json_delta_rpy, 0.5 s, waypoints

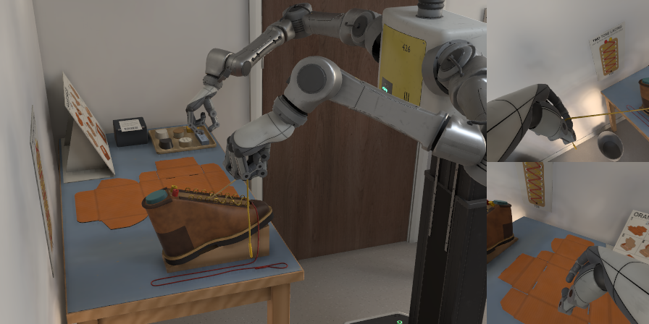R 559 -406 201, -16 36 -92, 99 1 -17, 4, tips 17 36 122, 18 66 124, 7 47 80, -11 43 71. L 652 395 422, 0 -18 -98, -100 -1 0, 0, tips 19 -47 122, 20 -58 124, 7 -48 68, -11 -46 60. Base. Camera 941 1406 935, -24 -88 -41, -96 27 -2

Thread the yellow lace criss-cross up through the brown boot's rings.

{"right": {"position": {"x": 0.0, "y": 0.1, "z": 0.1}, "thumb": {"thumb_x": -0.1, "thumb_y": 0.6, "thumb_z": 0.0}, "index": {"index_x": 0.0, "index_y": -0.4, "index_z": -0.9}, "middle": {"middle_x": -0.1, "middle_y": 0.2, "middle_z": 0.3}, "ring": {"ring_x": 0.0, "ring_y": 0.1, "ring_z": -0.4}}, "left": {"position": {"x": 0.3, "y": 19.8, "z": 11.4}, "rotation": {"roll": 0.5, "pitch": -0.1, "yaw": 0.0}, "thumb": {"thumb_x": 1.0, "thumb_y": -9.0, "thumb_z": -4.1}, "index": {"index_x": 1.6, "index_y": 9.6, "index_z": -5.1}, "middle": {"middle_x": 0.0, "middle_y": 0.7, "middle_z": 0.7}, "ring": {"ring_x": 0.0, "ring_y": -0.1, "ring_z": 0.8}}}
